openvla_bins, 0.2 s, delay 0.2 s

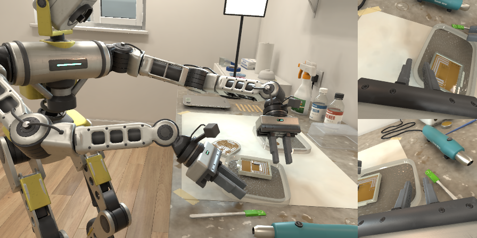R 136 156 630, 80 59 -3, -26 31 -91, 26. L 282 110 767, -2 90 -43, -100 -5 -6, 25. Camera 381, 6 -94 -34

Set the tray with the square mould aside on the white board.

128 129 128 128 128 128 60 128 130 128 128 128 128 58
